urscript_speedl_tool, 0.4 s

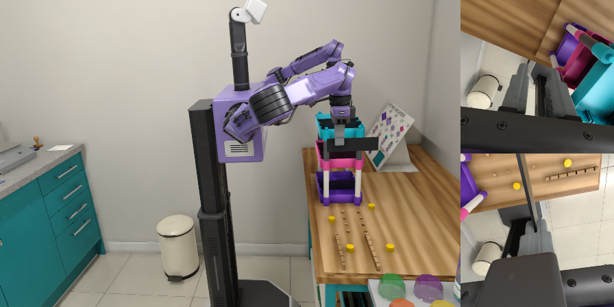R 326 374 1083, -1 100 0, -16 -1 -99, 2. L 467 333 1650, 0 100 0, 9 0 -100, 25. Base. Camera 1550, -3 33 94, 100 9 0

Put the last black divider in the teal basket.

speedl(in_tool([-0.001, -0.230, -0.050, 0.00, 0.00, 0.00]), a=5) # right
rq_move(255) # right
speedl(in_tool([0.000, 0.000, 0.000, 0.00, 0.00, 0.00]), a=5) # left
rq_move(188) # left
set_base([0.000, 0.000, 0.000])
